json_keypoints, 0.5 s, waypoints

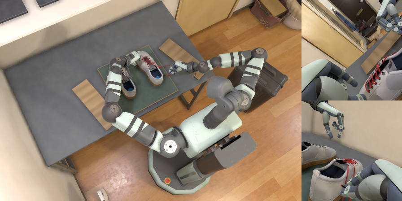R 446 -82 880, 7 64 -77, 97 15 21, 0, tips 12 36 105, 14 46 106, 5 38 54, -8 36 48. L 582 68 932, 6 -29 -95, -27 92 -30, 9, tips 13 -24 105, 13 -54 105, 5 -36 62, -8 -34 55. Base. Camera -35 455 2260, 26 -23 -94, -52 -85 6
{"right": {"points": [438.3, -159.2, 971.4, 436.5, -83.9, 877.5, 455.8, -80.8, 881.7], "thumb": [12.4, 36.4, 105.5], "index": [13.8, 45.6, 106.1], "middle": [5.2, 37.8, 54.0], "ring": [-8.3, 35.7, 48.4]}, "left": {"points": [575.0, 103.6, 1046.3, 577.7, 81.5, 927.5, 585.5, 55.2, 936.0], "thumb": [12.8, -24.0, 104.6], "index": [12.6, -54.3, 105.4], "middle": [5.3, -36.3, 62.4], "ring": [-8.2, -33.7, 55.2]}, "base": [0.0, 0.0, 0.000]}

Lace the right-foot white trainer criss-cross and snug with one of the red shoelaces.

{"right": {"points": [415.0, -117.4, 955.7, 405.5, -73.5, 844.0, 423.4, -65.2, 847.5], "thumb": [13.4, 46.8, 101.5], "index": [15.6, 34.2, 102.0], "middle": [5.2, 37.8, 53.9], "ring": [-8.2, 34.9, 49.0]}, "left": {"points": [575.0, 103.7, 1046.3, 577.6, 81.4, 927.6, 585.4, 55.3, 936.1], "thumb": [13.1, -24.1, 104.2], "index": [12.7, -54.6, 104.7], "middle": [5.2, -36.4, 62.0], "ring": [-8.2, -33.7, 55.3]}, "base": [0.0, 0.1, 0.000]}
